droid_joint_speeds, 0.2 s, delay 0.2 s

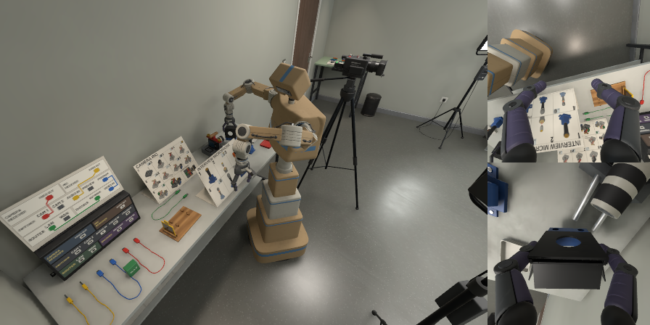R joints 92 69 -112 92 -70 0 137, 334 -497 978, -1 0 -100, 91 -41 -1, 93, tips 0 -56 146, 0 54 147. L joints 136 43 -133 93 -80 31 -16, 398 395 1197, 0 0 -100, 83 55 0, 73, tips 0 45 146, 0 -45 147. Torso joints 646. Base. Camera 555 1236 2033, -15 -76 -63, -98 19 0

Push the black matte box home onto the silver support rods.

[-0.15, -0.13, 0.06, -0.27, 0.07, 0.05, 0.33, 0.38, 0.000, 0.000, 0.000, 0.000, 0.000, 0.000, 0.01, 0.01, 0.00, 0.02, 0.00, 0.00, 0.01, 0.41, 0.000, 0.000, 0.000, 0.000, 0.000, 0.000, 0.000, 0.000, 0.000, 0.00]
